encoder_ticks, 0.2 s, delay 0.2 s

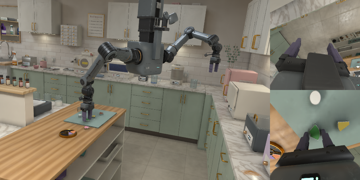R joints 116 62 116 116 40 -8 87, -17 -576 911, 0 0 -100, -20 98 0, 44. L joints -7 134 5 107 -70 40 120, 400 472 1279, 0 0 -100, 0 -100 0, 94. Torso joints 608. Base. Camera 1268 -1430 1506, -67 70 -23, 71 70 8
3372,2758,3368,3368,2500,1952,3036,44,1964,3576,2109,3270,1256,2503,3414,94,608,0,0,2048

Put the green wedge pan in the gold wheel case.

3373,2753,3362,3372,2505,1953,3037,24,1963,3576,2109,3270,1256,2503,3414,94,608,0,0,2048
